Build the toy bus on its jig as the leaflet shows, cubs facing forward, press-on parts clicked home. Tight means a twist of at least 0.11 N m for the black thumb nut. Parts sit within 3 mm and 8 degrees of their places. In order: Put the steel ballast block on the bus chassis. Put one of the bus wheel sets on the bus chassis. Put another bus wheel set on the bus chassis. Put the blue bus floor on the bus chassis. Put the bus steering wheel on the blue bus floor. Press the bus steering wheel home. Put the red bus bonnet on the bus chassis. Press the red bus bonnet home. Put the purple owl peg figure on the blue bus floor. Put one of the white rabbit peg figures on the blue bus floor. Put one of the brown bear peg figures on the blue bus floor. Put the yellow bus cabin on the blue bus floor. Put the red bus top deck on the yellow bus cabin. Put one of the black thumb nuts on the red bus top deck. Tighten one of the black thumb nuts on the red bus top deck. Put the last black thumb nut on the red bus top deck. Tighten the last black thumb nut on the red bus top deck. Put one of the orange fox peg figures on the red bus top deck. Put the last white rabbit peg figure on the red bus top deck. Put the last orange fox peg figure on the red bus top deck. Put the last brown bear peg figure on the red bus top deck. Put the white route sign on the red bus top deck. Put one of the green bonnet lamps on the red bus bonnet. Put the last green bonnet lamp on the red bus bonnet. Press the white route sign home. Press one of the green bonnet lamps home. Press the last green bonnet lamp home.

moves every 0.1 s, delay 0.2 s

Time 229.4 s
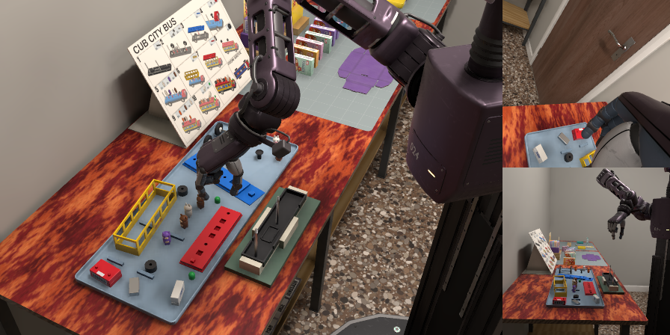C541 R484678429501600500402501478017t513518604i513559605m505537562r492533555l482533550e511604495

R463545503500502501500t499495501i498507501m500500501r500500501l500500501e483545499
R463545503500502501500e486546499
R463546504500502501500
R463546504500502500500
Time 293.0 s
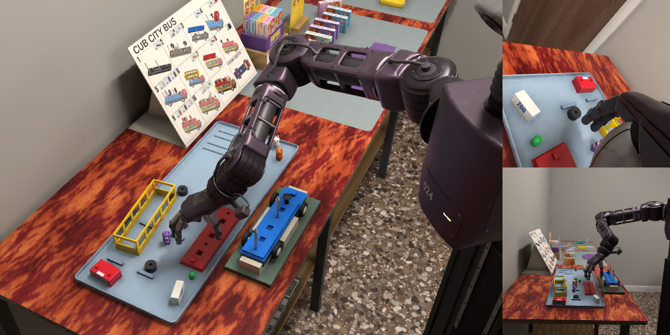C541 R473725446500600500400500495068t513499605i520579606m505580605r492533555l482533550e522657506

B526528500
B518520500
B510510500
hold
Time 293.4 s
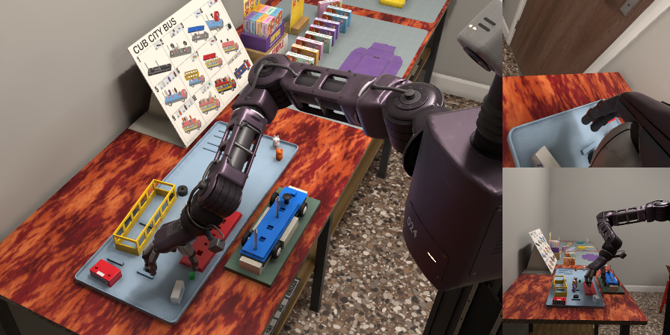C541 R462725426501600500400501495068t513499605i520579606m505580605r492533555l482533550e512657486

hold
hold
hold
hold
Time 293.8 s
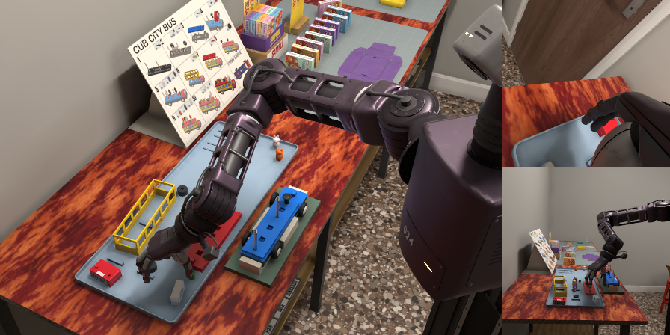C541 R461725425500600499400500495068t513499605i520579606m505580605r492533555l482533550e511657485

hold
hold
R499500501500501500500
R490502504500505500500
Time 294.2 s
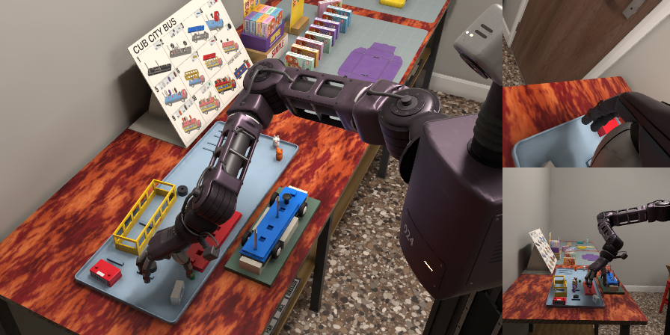C541 R461725425500600500400500495068t513499605i520579606m505580605r492533555l482533550e511657485

R478505509500511500500
R468507514500516500500
R462509517500519500500
R459509518501520501500
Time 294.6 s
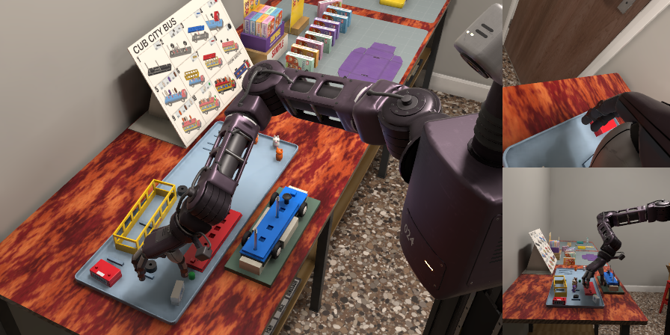C541 R456726427501600499400501505068t513499605i520579606m505580605r492533555l482533550e509658482

R459509518501521501500
R459509518501521500500
R459509518500520500500e483506471
R464509517500518501500
